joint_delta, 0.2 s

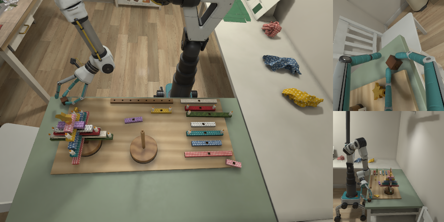R joints -43 130 -23 126 -164 66 168, 330 -681 36, 39 -72 -57, -28 50 -82, 41, tips 0 -27 200, 23 13 199, -23 13 199. Torso joints 330. Base. Camera 823 -270 740, -51 11 -85, 6 99 9

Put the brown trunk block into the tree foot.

R462531508499502496545501i500500500m500500500 T499 B500500500
